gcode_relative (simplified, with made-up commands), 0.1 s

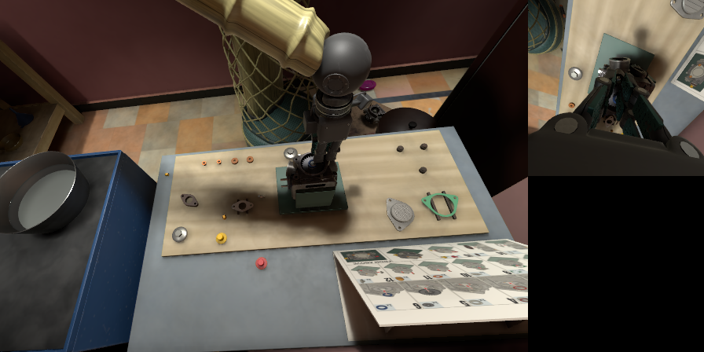R 632 -543 178, 0 0 -100, 75 -66 0, 13. Camera 785 -843 670, -39 29 -87, 74 67 -10

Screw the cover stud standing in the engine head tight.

G91 G1 X2.4 Y-0.8 Z-0.1 A0.0 B0.0 C10.3 S13.0
